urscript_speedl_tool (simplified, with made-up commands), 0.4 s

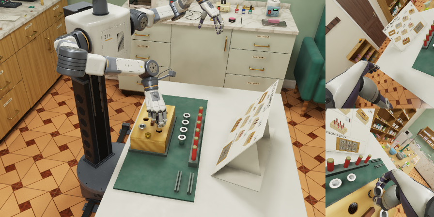R -2 811 1041, 0 100 0, 34 0 -94, 28, tips 15 25 124, 23 67 125, 6 68 125, -10 43 56, -22 42 51. L 254 617 1590, 0 100 0, -78 0 62, 96, tips 15 12 123, 21 -106 124, 4 -106 125, -13 -107 122, -28 -104 102. Base. Camera 1810, 1 58 81, 100 -2 0

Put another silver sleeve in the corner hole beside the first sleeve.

right: speedl(in_tool([0.004, -0.001, 0.012, 0.00, 0.03, 0.03]), a=5)
right: rq_move(222)
right: set_thumb([0.000, 0.000, 0.000])
right: set_index([0.003, 0.002, -0.001])
right: set_middle([0.000, 0.000, 0.000])
right: set_ring([0.000, 0.000, 0.000])
right: set_little([0.000, 0.000, 0.000])
left: speedl(in_tool([0.000, 0.000, 0.000, 0.00, 0.00, 0.00]), a=5)
left: rq_move(0)
left: set_thumb([0.000, 0.000, 0.000])
left: set_index([0.000, 0.000, 0.000])
left: set_middle([0.000, 0.000, 0.000])
left: set_ring([0.000, 0.000, 0.000])
left: set_little([0.000, 0.000, 0.000])
set_base([0.000, 0.000, 0.000])
